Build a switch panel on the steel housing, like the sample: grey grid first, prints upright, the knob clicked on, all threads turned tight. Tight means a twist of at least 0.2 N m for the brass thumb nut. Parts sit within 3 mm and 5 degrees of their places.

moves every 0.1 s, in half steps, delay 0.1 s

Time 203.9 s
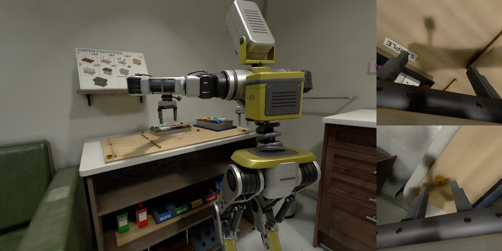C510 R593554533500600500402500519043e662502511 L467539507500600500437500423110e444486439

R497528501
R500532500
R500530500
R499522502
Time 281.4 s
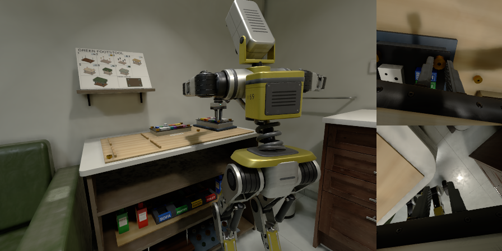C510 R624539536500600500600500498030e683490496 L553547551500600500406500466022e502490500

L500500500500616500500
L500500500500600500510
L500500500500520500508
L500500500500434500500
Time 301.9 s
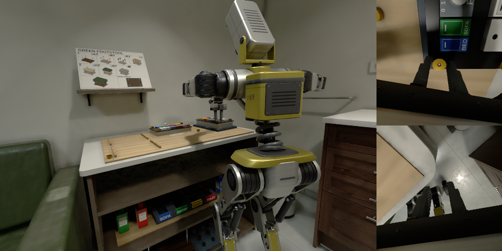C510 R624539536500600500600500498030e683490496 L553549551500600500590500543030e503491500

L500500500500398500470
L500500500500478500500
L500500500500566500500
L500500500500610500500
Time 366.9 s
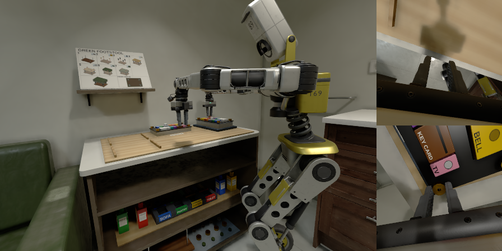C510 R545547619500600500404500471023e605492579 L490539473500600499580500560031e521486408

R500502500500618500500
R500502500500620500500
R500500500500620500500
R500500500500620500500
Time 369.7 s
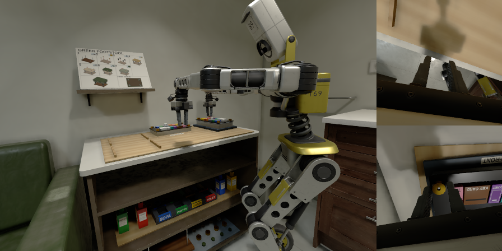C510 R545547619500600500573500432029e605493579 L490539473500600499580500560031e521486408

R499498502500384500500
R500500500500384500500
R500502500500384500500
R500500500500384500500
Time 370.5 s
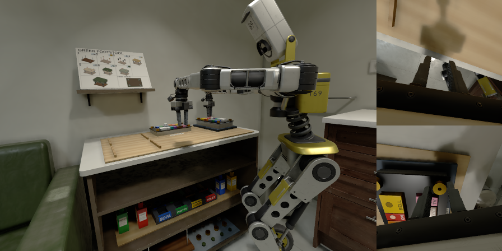C510 R545547619500600500557500582029e605493579 L490539473500600499580500560031e521486408

R500500500500384500500
R500500500500384500500e499496502
R500500500500384500500
R500500500499384502500
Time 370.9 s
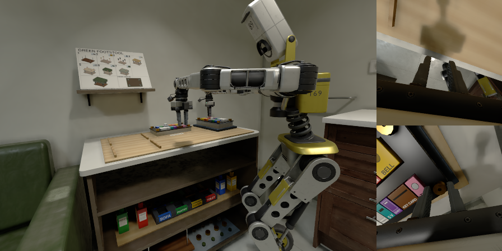C510 R545547619500600500474500597029e605493579 L490539473500600499580500560031e521486408

R500500500500384500500
R500500500500384500500
R500500500500384500500
R500500500500386500500
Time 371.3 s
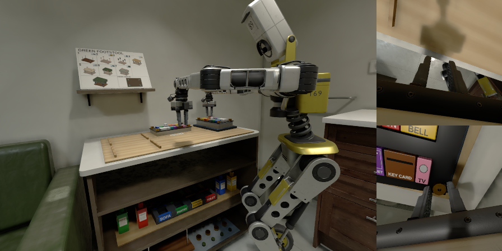C510 R545547619500600500410500543029e605493579 L490539473500600499580500560031e521486408

R500500500500386500500
R500500500500384500500
R500500500500392500500e499492502
R500500500500432500500
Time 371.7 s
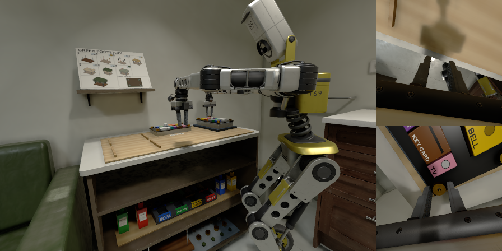C510 R545547619500600500405500470029e605493579 L490539473500600499580500560031e521486408

R499498502500474500500
R500500500
hold
R500500500500510500488
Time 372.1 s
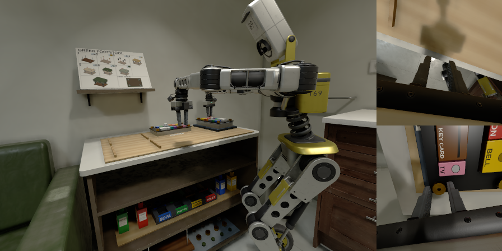C510 R545547619500600500425500434029e605492579 L490539473500600499580500560031e521486408

R502500501500550500500
R500500500500590500500
R500500500500610500500
R500500500500616500500
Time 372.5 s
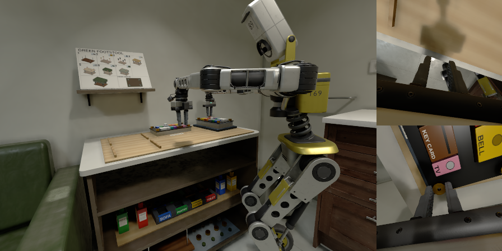C510 R545547619500600500411500454023e605492579 L490539473500600499580500560031e521486408

R500500500500616500500
R500500500500616500500
R500500500500616500500
R500500500500616500500
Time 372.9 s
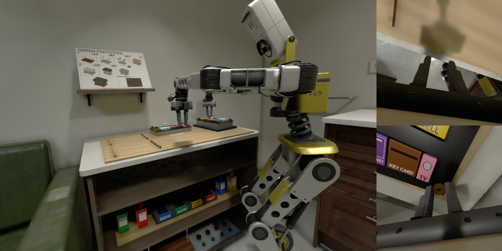C510 R545547619500600500407500537022e605492579 L490539473500600499580500560031e521486408

R500500500500616500500
R500500500500616500500
R500500500500616500500
R501500498500616500500
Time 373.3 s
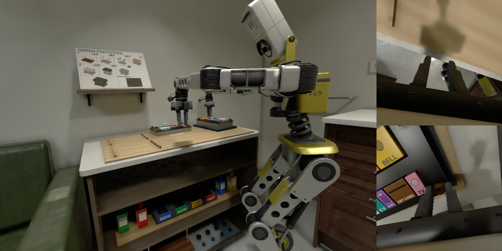C510 R545547619500600500468500595022e605493579 L490539473500600499580500560031e521486408

R501500498500616500500e501494503
R501500498500616500500
R501500498498616499500
R501500498498616499500
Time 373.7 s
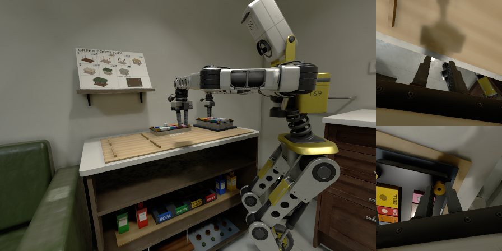C510 R545547619500600500560500580022e605492579 L490539473500600499580500560031e521486408

R501500498500616500500
R501500498500616500500
R501500498500616500500
R501500498498616499500
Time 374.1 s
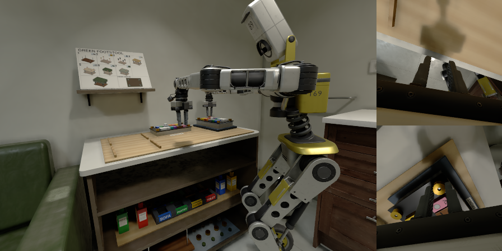C510 R545547619500600500600500507022e605492579 L490539473500600499580500560031e521486408

R501500498498616499500
R501500498500616500500
R501500498500616500500
R500500500498616499500e500492500
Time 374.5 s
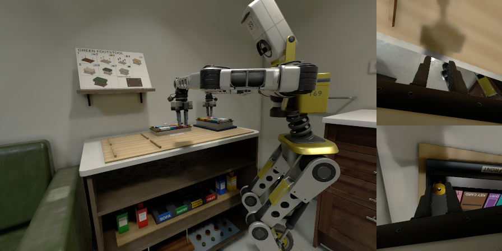C510 R545547619500600500570500428022e605493579 L490539473500600499580500560031e521486408

R498500499498616499500
R498500499500600500510
R500500500500520500508
R500500500500434500500
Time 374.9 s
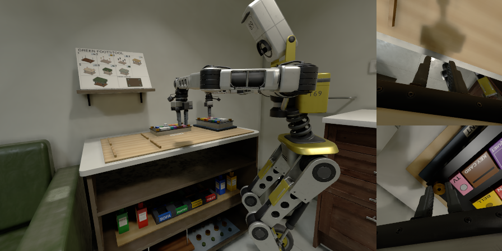C510 R545547619500600500495500400024e605492579 L490539473500600499580500560031e521486408

R500500500500392500500
R500500500500384500500
R500500500500384500500
R500500500500384500500
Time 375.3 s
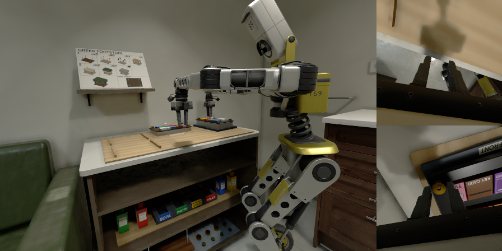C510 R545547619500600500556500417030e605492579 L490539473500600499580500560031e521486408

R500500500500384500500
R500500500500386500500
R500500500500386500500
R500500500500384500500
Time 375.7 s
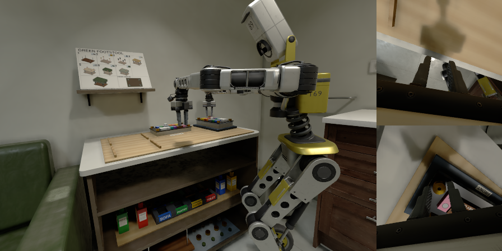C510 R545547619500600500599500489030e605493579 L490539473500600499580500560031e521486408

R500500500500384500500
R500500500500384500500
R500500500500384500500
R500500500500384500500
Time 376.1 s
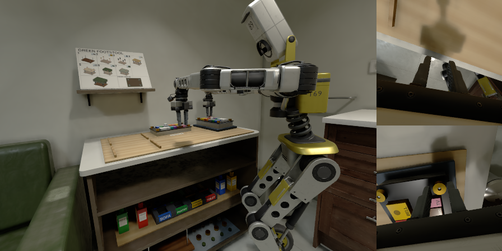C510 R545547619500600500573500568030e605493579 L490539473500600499580500560031e521486408

R500500500500384500500e501490503
R500500500500384500500
R500498500499384502500
R500500500500384500500
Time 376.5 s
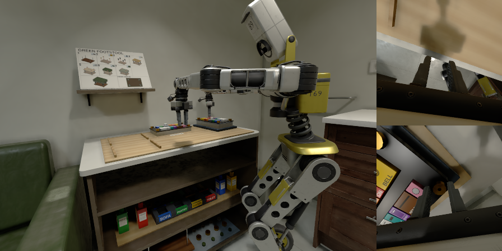C510 R545547619500600500496500600030e605492579 L490539473500600499580500560031e521486408

R500500500500386500500
R500500500500384500500
R500500500500384500500
R500500500500384500500
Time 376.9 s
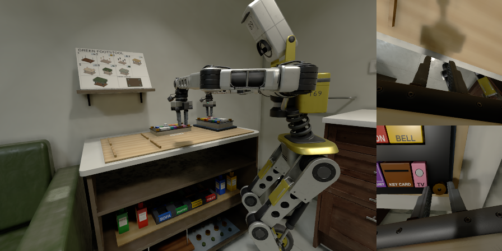C510 R545547619500600500422500562030e605492579 L490539473500600499580500560031e521486408

R500500500500384500500
R500500500500384500500
R500500500500386500500
R500500500500392500500
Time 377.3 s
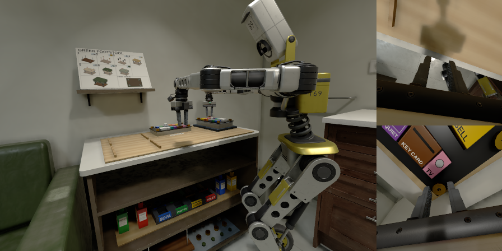C510 R545547619500600500400500491030e605492579 L490539473500600499580500560031e521486408

R500500500500432500500
R500500500500476500500
hold
hold
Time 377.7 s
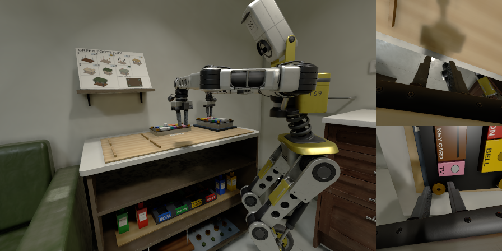C510 R545547619500600500424500435030e605492579 L490539473500600499580500560031e521486408

R500500500500548500488
R500500500500596500500
R502500501500614500500
R500500500500614500500
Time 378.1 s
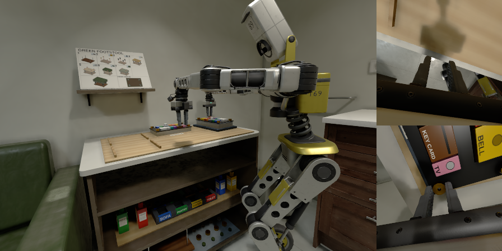C510 R545547619500600500411500455023e605493579 L490539473500600499580500560031e521486408

R500500500500616500500e499494502
R500500500500616500494
R500500500500616500500
R500500500500616500500
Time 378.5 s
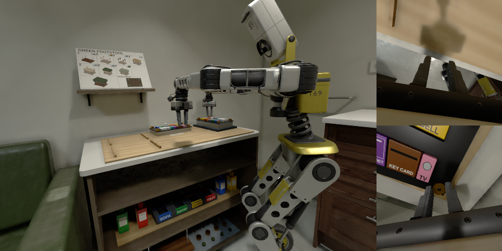C510 R545547619500600500412500547023e605492579 L490539473500600499580500560031e521486408

R500500500500616500500
R500500500500616500500
R500500500500616500500
R501500498500616500500
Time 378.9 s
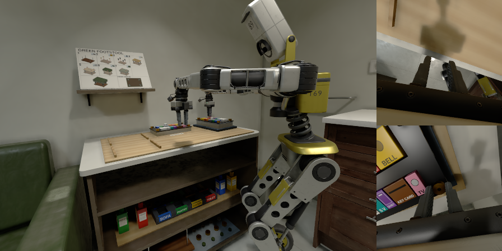C510 R545547619500600500468500595023e605492579 L490539473500600499580500560031e521486408

R501500498500616500500
R501500498500616500500
R501500498498616499500
R501500498498616499500e499492502
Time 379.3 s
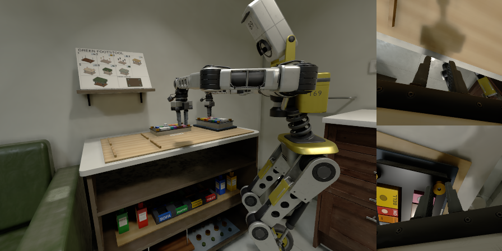C510 R545547619500600500551500586023e605493579 L490539473500600499580500560031e521486408

R501500498500616500500
R501500498500614500500
R501500498500614500500
R499500497500616500500
